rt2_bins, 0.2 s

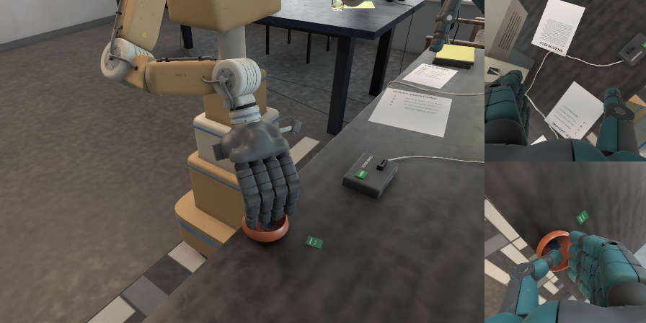R 486 -499 61, 40 -21 -89, 79 -41 45, 13, tips 0 -21 180, 43 17 184, 14 17 184, -14 17 184, -43 17 184. L 679 127 283, 37 -19 -91, -69 -71 -13, 156, tips 0 97 180, 43 -93 183, 14 -93 183, -14 -93 183, -43 -93 183. Camera 784 -920 557, -52 62 -59, 78 62 -4

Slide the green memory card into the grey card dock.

0 128 128 128 128 128 128 233 128 128 128 128 128 128 128 128 128 128 128 128 128 128 128 128 128 128 128 128 128 0 128 128 128 128 128 128 128 128 128 128 128 128 128 128 128
